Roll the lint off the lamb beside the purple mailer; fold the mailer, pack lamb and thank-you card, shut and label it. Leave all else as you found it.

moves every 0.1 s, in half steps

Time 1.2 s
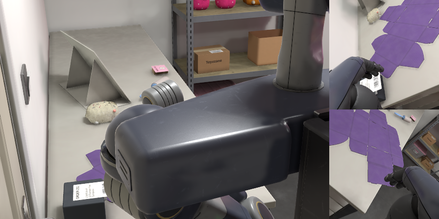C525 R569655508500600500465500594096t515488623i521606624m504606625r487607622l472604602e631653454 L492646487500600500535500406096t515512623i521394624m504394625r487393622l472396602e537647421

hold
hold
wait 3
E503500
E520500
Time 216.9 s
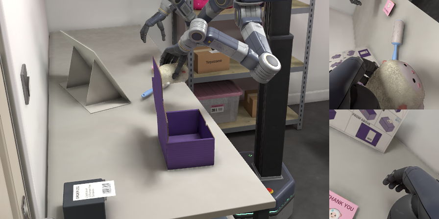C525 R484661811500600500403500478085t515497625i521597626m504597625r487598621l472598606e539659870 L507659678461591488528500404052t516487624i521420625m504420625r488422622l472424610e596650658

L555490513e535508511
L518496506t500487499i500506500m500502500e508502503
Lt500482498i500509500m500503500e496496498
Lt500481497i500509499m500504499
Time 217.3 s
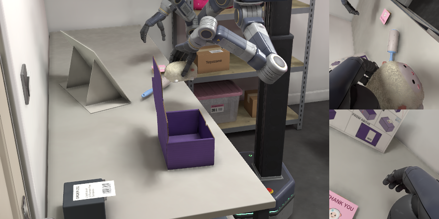C525 R484661811500600500403500478085t515497625i521597626m504597625r487598621l472598606e539659870 L514658680460591489526500403051t516487625i521421626m504420625r488422622l472424610e601651659

hold
Lt499489499i500505500m500502500
Lt499493499i500503500m500501500
Lt499494500
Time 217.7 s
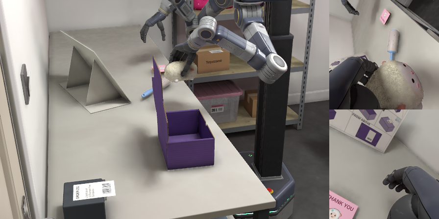C525 R484661811500600500403500478085t515497625i521597626m504597625r487598621l472598606e539659870 L514658680460591489525500403047t516483624i521421626m504421625r488422622l472424610e601651659

Rt500498500i499502500m500491499r500497500
Rt500495499i497505499m500472490r500480496l501489504 Lm500501500
Rt500493499i495507499m501453469r502449476l504460500
Rt500493498i495507498m502457455r502449456l507442478
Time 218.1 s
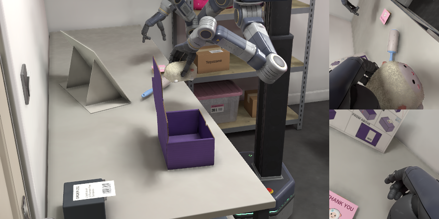C525 R484661811500600500403500478074t515491624i517603625m505558606r491561610l475572610e539659870 L514658680460591490525500403051t516487625i521421626m504420625r488422622l472424610e601651659

Rt500495499i497504499m502476464r500466451l505454454
Rl502481456
Rm500498493l500498476
Rm500499495r501500496
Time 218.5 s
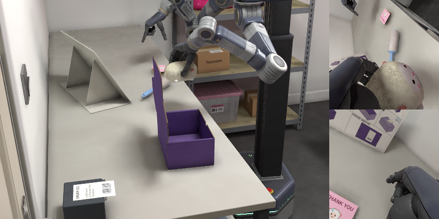C525 R484661811500600500403500478072t515488623i515605624m506543578r490540568l478539563e539659870 L514658680460591490525500403051t516487625i521421626m504420625r488422622l472424610e601651659

Rm500500496r500500498l501500497
R504510500t500509501i500496501l500501497 Lt499492499i500504500m500501500
R508532499500498500500l500501497 Li500503500
R512546495i500496501 Lt499493500
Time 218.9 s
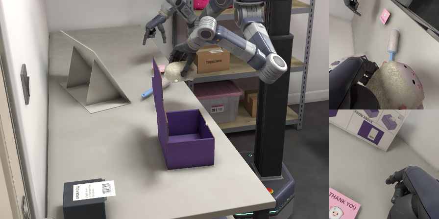C525 R485664811500600500403500477063t515495624i515602625m506544575r490540566l478539560e541662870 L514658680460591490525500403053t516488625i521420626m504420626r488422622l472424610e601651659

R512550495500498500500t500503501i500495501 L504498502t500491499
R510552495500498500500t500501500 Lt500487499i500506499m500502499
R510554495500498500500 Lt500482498i500509499m500503499
R510542497500498500500e537524495 Lt500482498m500504499
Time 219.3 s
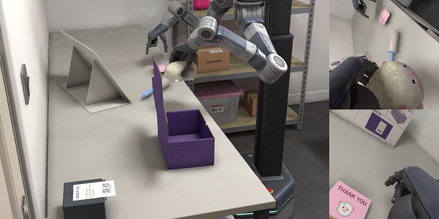C525 R487677809500600500403500475058t515498624i515597626m506544575r490540566l478539560e551669867 L514658680460591490525500403049t516485625i521421625m504420625r488422622l472424610e601651659

R506520499t500499500 Lt500485498i500507499m500503500
Lt499490499i500505500m500501500
Lt499493499i500503500
Lt499494499
Lt499495500i500503500r500504499
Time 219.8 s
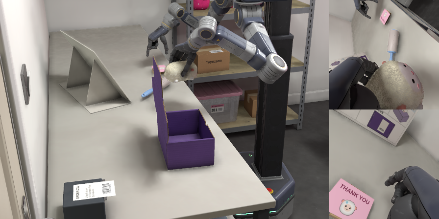C525 R487678809500600500403500475059t515497624i515597626m506544575r490540566l478539560e553671867 L514658680460591490525500403050t516486624i521421626m504420625r488422622l472424610e601651659

Lm500501500
Lt499494500
Lr500504500
R502502502 Lt500487499i500506499
R502526502 Lt500482498i500508499m500503500
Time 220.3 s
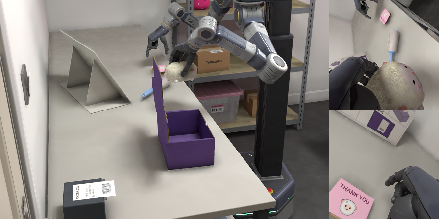C525 R487679809500600500403500475059t515497624i515597626m506544574r490540566l478539560e553671867 L514658680460591490525500403053t516488625i521421626m504420625r487423622l472424610e601651659

R502554500 Lt500480497i500509498m500504499
R502558500 Lt500483497i500507499m500503499
R504552502e543520488 Lt499489499i500505500m500502500
R502544502e537514491 Lt499493499i500503500m500501500
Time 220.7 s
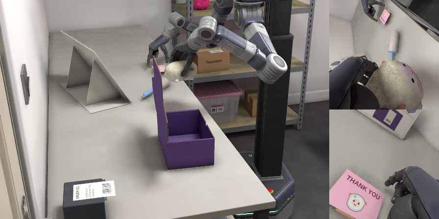C525 R487692809500600500403500475059t515497624i515597626m506544575r490540566l478539560e562676864 L514658680460591490525500403047t516483624i521421625m504421625r487423622l472424610e601651659

R502538502e529512490 Lt499495500i500503500m501500500
R502522500 Lt499495500i500503500
R502506500
Lt499494500m499501500
Lt499492499
Lt500488499i500506500
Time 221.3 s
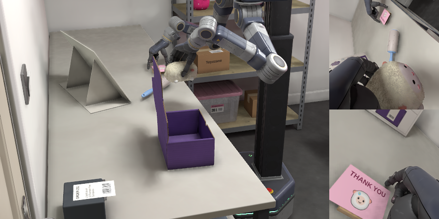C525 R487696809500600500403500475059t515497624i515597626m506544575r490540566l478539560e566678862 L514658680460591490525500403054t516489625i521420626m504420625r487423622l472424610e601651659

Lt500484498i500508499m500503499
R500500502 Lt500481497i500509498m500504499
R500500504 Lt500483498i500508499
Lt499489499i500505500m500502500
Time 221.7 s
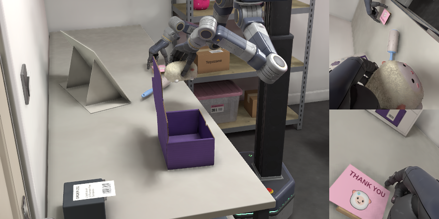C525 R487696809500600500403500475059t515497624i515597626m506544575r490540566l478539560e566678863 L514658680460591490525500403046t516483624i521422625m504421625r487423622l472424610e601651659

Lt499492499i500503500m500501500
Lt499494499
Lt499495499i500503499m501500500
Rt500508500i500494500 Lt499495500i500503500
Rt500511500i500489500
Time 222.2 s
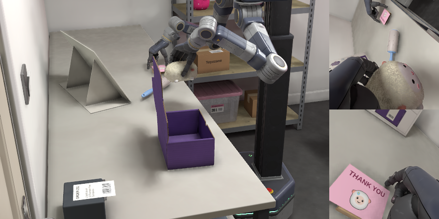C525 R487696809500600500403500475059t515497624i515597626m506544575r490540566l478539560e566678863 L514658680460591490525500403052t516487624i521420625m504420625r487423622l472424610e601651659

Rt500510500 Lt499492500m500501500
Rt500502500i500499500m500500499r500500499l501500499 Lt500486499i500507500m500502500
Rt500502500i500499500m500500497r500500498l501500498 Lt500481498i500509499m500504500
Rt500503500i500498500r500500497 Lt500480498i500509499
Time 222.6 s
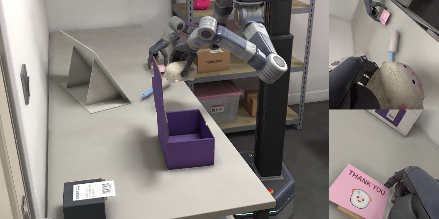C525 R487696809500600500403500475046t515505624i515589626m506544573r490540565l479539559e566678863 L514658680460591490525500403051t516487625i521421626m504420625r487423622l472424610e601651659

Rm500500497l500500498 Lt500484498
Lt499490498i500505499m500501499
Lt499493499i500504500l500501500
Rt500503500i500498500r500501499 Lt499494499m500501500
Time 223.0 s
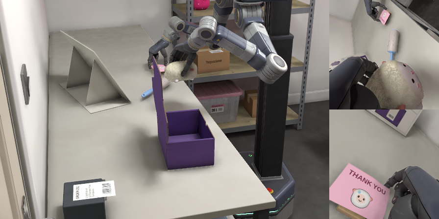C525 R487696809500600500403500475044t515507624i515587626m506544571r490540563l479539557e566678863 L514658680460591490525500403048t516485624i521422625m504421625r487423622l472424610e601651659

Lt499494500i500503500m500501500
hold
Ri500497500 Lt499493500m500501500
Lt499493500i500503500
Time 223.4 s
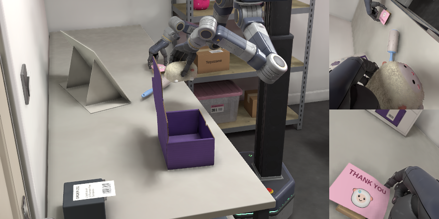C525 R487696809500600500403500475042t515508624i515587626m506544571r490541562l479539557e566678863 L514658680460591490525500403053t516488625i521420626m504420625r487423622l472425610e601651659

Lt500490499i500504500
Rt500503500 Lt500486498i500506499m500502499
Lt500481497i500509499m500504499
Lt500481497
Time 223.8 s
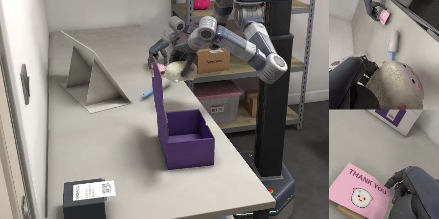C525 R487696809500600500403500475041t515509624i515586626m506544571r490541562l479539557e566678863 L514658680460591490525500403051t516486625i521421626m504420625r487423622l472425610e601651659

Ri500497500 Lt500487499i500507500m500503500
Lt499491499i500505499m500501500
R502486500i500498500 Lt499494500i500504500
R502468500 Lt499494500i500503500
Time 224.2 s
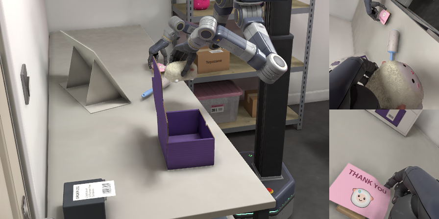C525 R487696809500600500403500475040t515509624i515585626m506544571r490541562l479539557e566677863 L514658680460591490525500403048t516484624i521422625m504421625r487423622l472425610e601651659

R502448500i500499500r500500501 Lt499494500m500501500
R502434502t500501500m500500501l500500501 Lt499493499m500501500
R502420502e438464523 Lt499493499i500504499
R502410502i499500500r500500501e428454524 Lm500501500
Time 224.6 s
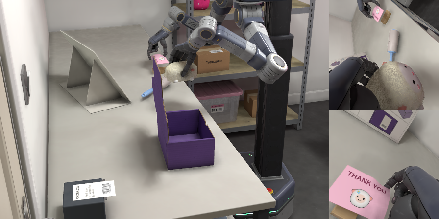C525 R487681809500600500403500475040t515509624i515585625m506544571r490541563l478539557e555672866 L514658680460591490525500403053t516488625i521420626m504420625r487423622l472425610e601651659

R502404502m500500501e422448519 Lt500491500
R502402500e420442515 Lt500486499i500506500m500502500
R502426500i500499500 L502498500t500481498i500509499m500504499
R502468500i501499500 Lt500480497
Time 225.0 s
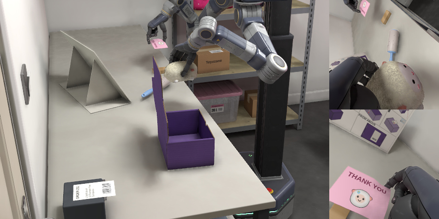C525 R487663809500600500403500475041t515509624i514586625m506544572r490541564l478539558e539661869 L514658680460591489525500403052t516487625i521421625m504420626r487423622l472425610e601651659

Lt500484498i500508499
Lt499489499i500505500m500501500
Lt499493499i500504500
Rt500501500 Lt499494499i500503500
